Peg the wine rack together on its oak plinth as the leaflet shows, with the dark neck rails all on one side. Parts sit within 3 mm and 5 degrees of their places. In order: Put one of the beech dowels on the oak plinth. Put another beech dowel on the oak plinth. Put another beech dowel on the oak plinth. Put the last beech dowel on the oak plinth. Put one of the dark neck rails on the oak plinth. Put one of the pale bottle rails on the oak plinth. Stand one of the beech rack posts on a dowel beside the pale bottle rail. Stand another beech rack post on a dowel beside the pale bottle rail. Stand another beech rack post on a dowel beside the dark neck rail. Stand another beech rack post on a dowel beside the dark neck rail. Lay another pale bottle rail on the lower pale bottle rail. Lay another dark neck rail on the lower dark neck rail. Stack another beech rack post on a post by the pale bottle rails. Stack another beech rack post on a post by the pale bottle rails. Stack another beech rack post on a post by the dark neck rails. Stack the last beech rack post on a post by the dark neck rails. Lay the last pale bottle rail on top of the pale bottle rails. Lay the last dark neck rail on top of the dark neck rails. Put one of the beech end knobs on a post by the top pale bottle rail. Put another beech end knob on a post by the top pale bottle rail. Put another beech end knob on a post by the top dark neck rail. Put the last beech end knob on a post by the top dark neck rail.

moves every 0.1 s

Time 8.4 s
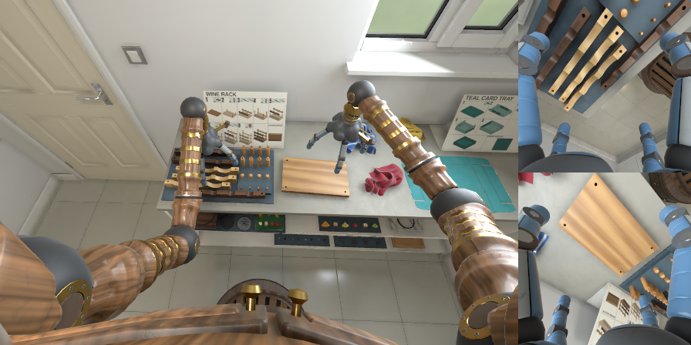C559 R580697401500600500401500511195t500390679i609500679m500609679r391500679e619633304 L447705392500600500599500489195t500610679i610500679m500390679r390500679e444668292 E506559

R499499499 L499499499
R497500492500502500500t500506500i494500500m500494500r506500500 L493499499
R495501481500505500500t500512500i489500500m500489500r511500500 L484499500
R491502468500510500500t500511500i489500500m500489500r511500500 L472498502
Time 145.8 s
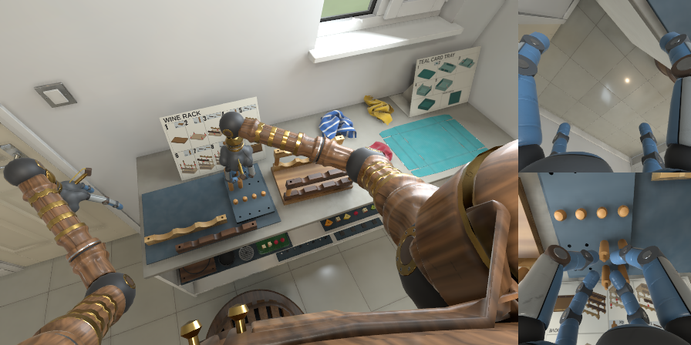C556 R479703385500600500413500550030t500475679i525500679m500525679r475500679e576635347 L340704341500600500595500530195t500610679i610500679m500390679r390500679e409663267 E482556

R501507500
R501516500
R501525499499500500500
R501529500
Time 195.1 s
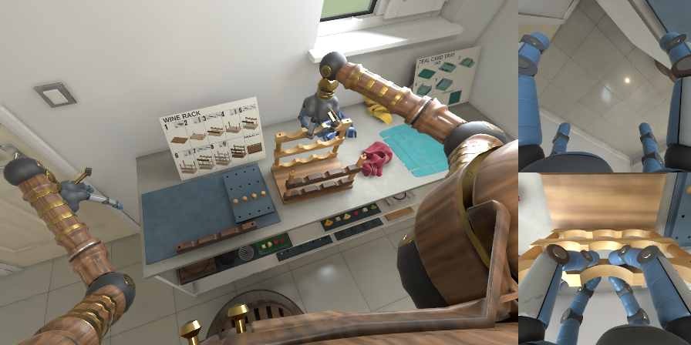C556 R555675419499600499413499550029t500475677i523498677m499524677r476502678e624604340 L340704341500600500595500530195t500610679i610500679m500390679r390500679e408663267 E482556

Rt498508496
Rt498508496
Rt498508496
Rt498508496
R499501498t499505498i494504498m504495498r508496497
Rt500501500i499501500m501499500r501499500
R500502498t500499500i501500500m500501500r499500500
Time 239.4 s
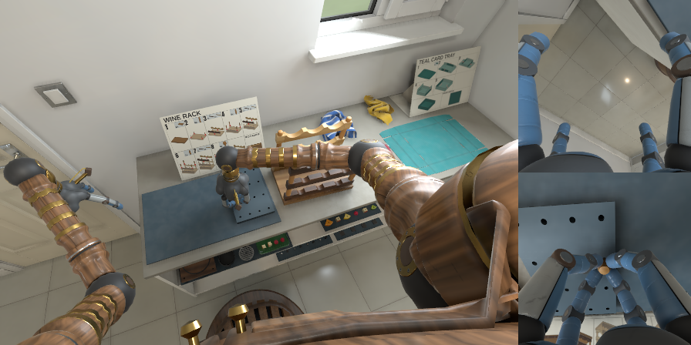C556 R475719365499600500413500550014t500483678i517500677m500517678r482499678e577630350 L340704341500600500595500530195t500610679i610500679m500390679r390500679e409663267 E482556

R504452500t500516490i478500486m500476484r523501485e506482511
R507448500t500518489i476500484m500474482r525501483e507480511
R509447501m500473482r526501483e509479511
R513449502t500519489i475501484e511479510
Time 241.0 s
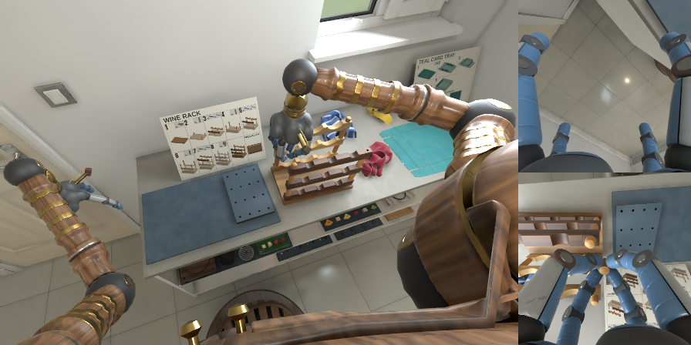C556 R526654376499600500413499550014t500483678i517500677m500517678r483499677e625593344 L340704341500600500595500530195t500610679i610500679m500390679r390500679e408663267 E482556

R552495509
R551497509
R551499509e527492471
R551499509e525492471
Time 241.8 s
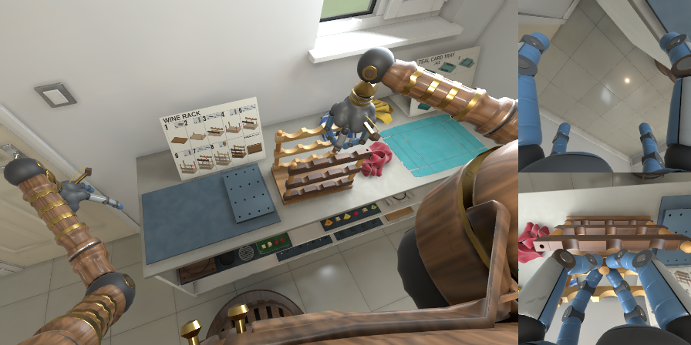C556 R572653385499600499413499550014t500483678i517500677m500517678r483499677e650588315 L340704341500600500595500530195t500610679i610500679m500390679r390500679e408663268 E482556

R550502509e512496478
R549504509e510496480
R546507508e508498483
R534509505
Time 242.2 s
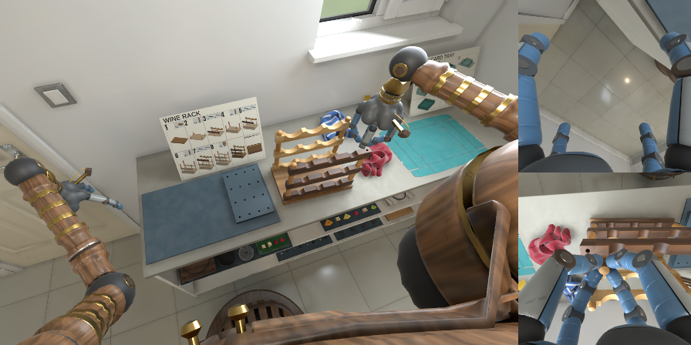C556 R592655389499600499413499550014t500483678i517500677m500517678r483499677e655587305 L340704341500600500595500530195t500610679i610500679m500390679r390500679e408663268 E482556

R521510503
R509506501
hold
hold
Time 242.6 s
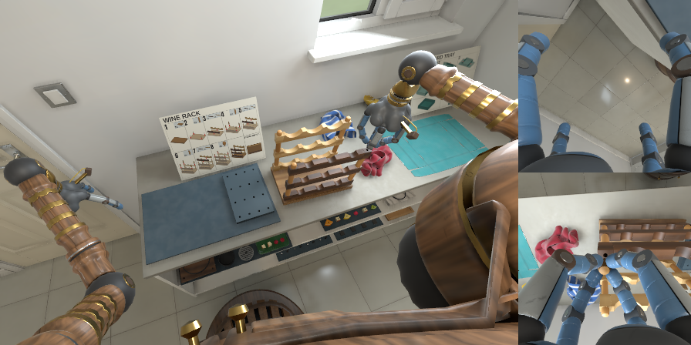C556 R600659391499600499413499550014t500483678i517500677m500517678r483499677e655588302 L339704341500600500595500530195t500610679i610500679m500390679r390500679e407663268 E482556

R499498498
hold
R499499498
R498499498
hold
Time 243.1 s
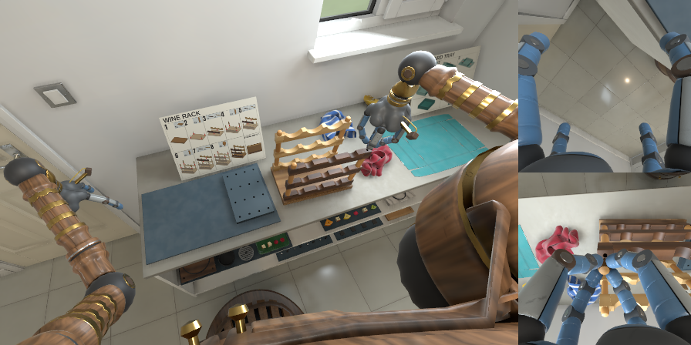C556 R600659391499600500413500550014t500483678i517500677m500517678r483499677e656588302 L340704341500600500595500530195t500610679i610500679m500390679r390500679e408663268 E482556

hold
hold
R499499498
R500502497
R500504496
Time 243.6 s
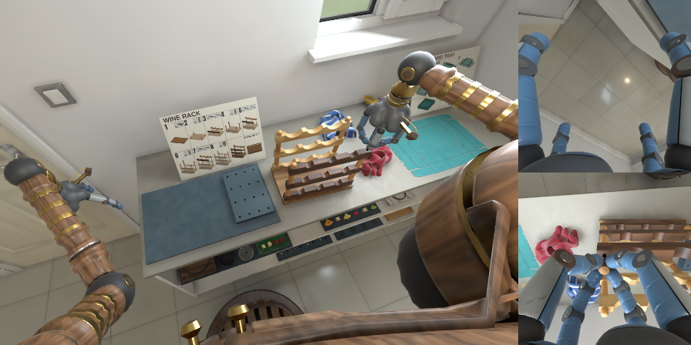C556 R600659391499600500413500550014t500483678i517500677m500517678r483499677e656588302 L340704341500600500595500530195t500610679i610500679m500390679r390500679e408663268 E482556

R499504497
R499504498i478500487
R499504498
R499503498
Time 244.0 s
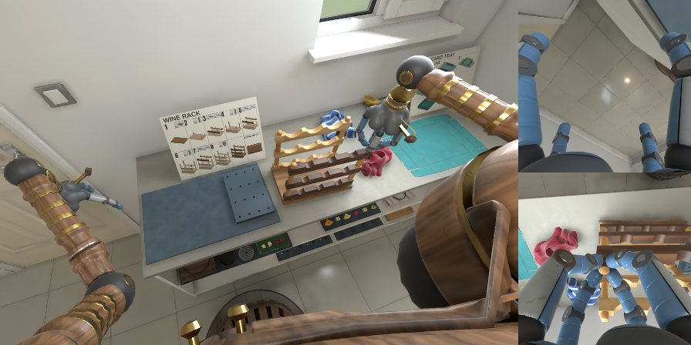C556 R600662390499600500413500550014t500483678i517500677m500517678r483499677e656589302 L340704341500600500595500530195t500610679i610500679m500390679r390500679e408663268 E482556

R499503499
R499504499
R499504499
R500503499
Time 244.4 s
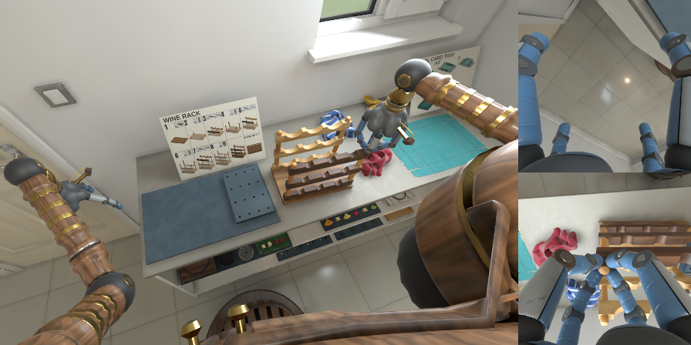C556 R600664390499600500413500550014t500483678i517500677m500517678r483499677e655591302 L340704341500600500595500530195t500610679i610500679m500390679r390500679e408663268 E482556

R500503498
R499504498
hold
R499501498
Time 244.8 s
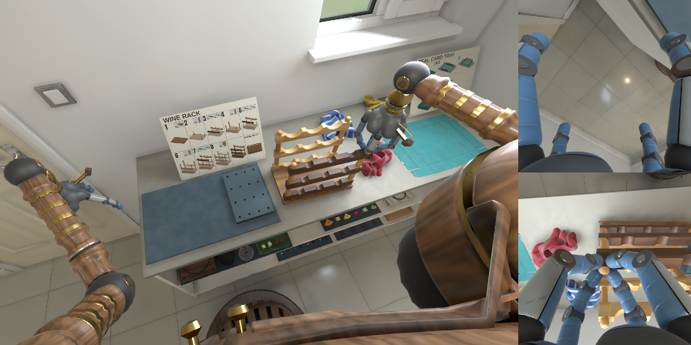C556 R600665390500600500413500550014t500483678i517500677m500517678r483499677e655591302 L340704341500600500595500530195t500610679i610500679m500390679r390500679e408663268 E482556

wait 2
Rt500513492i485500491m499481488r518500489
R499500499t500504498i495500498m500494497r506500497
Rt500499500i501500500m500501500r499500500
Rt500499500i501500500m500501500r499500500
Rt500499500i502500500m500502500r498500500
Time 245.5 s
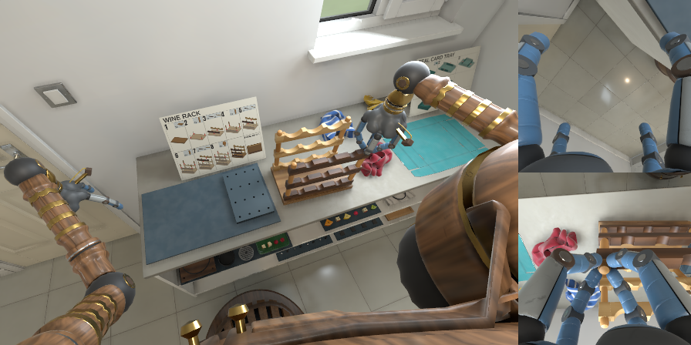C556 R600665391499600500413500550018t500481678i519500678m500519678r481499678e655591302 L340704341500600500595500530195t500610679i610500679m500390679r390500679e408663268 E482556

Rt500498500i502500500m500502500r498500500
Rt500496500i504500500m500504500r496500500
R499498498t500497499i504500500m500504500r496500500
R499489498i504500500m500504500r496500500
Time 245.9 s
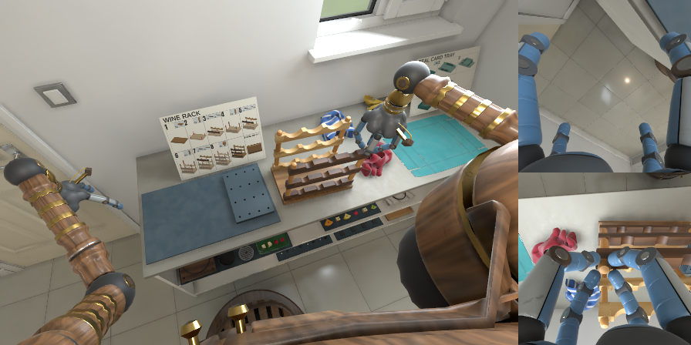C556 R600665390499600500413500550024t500477678i521500678m500521678r478499677e655591301 L340704341500600500595500530195t500610679i610500679m500390679r390500679e408663268 E482556

R501479498t500498500i504500500m500504500r496500500
R507474500t500492501i509500501m500509501r492500501e503484502
R516475502t500486501i514500501m500514501r487501501e504483500
R528480504t500486501i514500501m500514501r487501501e504486497
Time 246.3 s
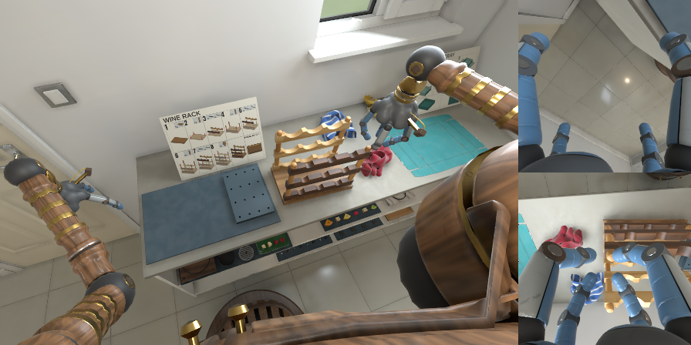C556 R605654391500600500413500550047t500466678i533500678m500533678r467500678e657585301 L340704341500600500595500530195t500610679i610500679m500390679r390500679e408663268 E482556

R538485506e505488493
R543489507
R543492508r498500500
R541494507
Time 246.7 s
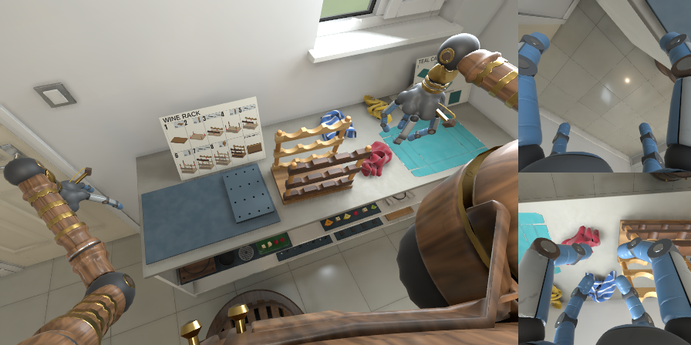C556 R624650395499600499413499550059t500460679i540500679m500539679r461500679e659581297 L339704341500600500595500530195t500610679i610500679m500390679r390500679e407663268 E482556

R538495506e501495499
R530495505e501493500
R520496503
R510498501
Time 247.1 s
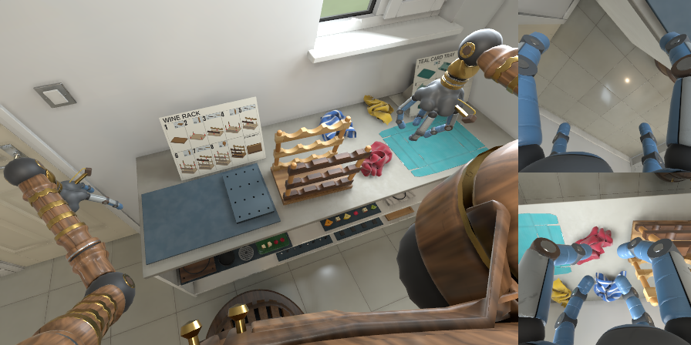C556 R636649398499600499413499550059t500460679i540500679m500540679r461500678e659579296 L339704341500600500595500530195t500610679i610500679m500390679r390500679e407663268 E482556

R502498499
hold
hold
hold
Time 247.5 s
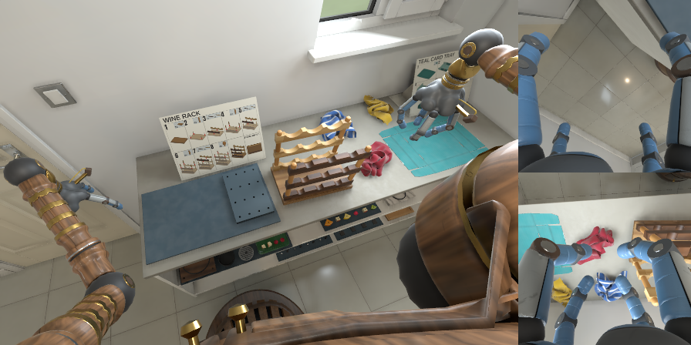C556 R637649398499600500413500550059t500460679i540500679m500540679r461500678e660579296 L339704341500600500595500530195t500610679i610500679m500390679r390500679e407663268 E482556

hold
hold
hold
hold
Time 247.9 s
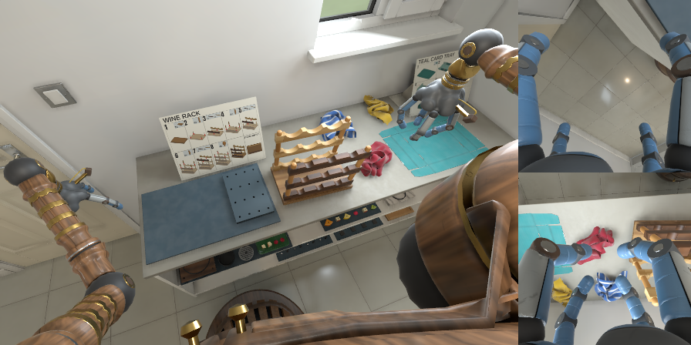C556 R637649398499600500413500550059t500460679i540500679m500540679r461500678e659579295 L339704341500600500595500530195t500610679i610500679m500390679r390500679e407663268 E482556

hold
hold
hold
hold
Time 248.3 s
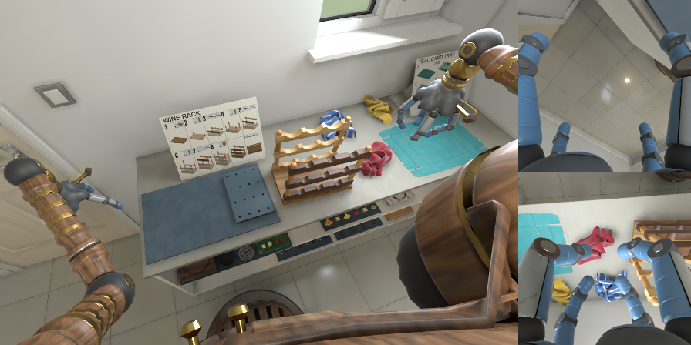C556 R637649398499600500413500550059t500460679i540500679m500540679r461500678e659579295 L339704341500600500595500530195t500610679i610500679m500390679r390500679e407663268 E482556

done
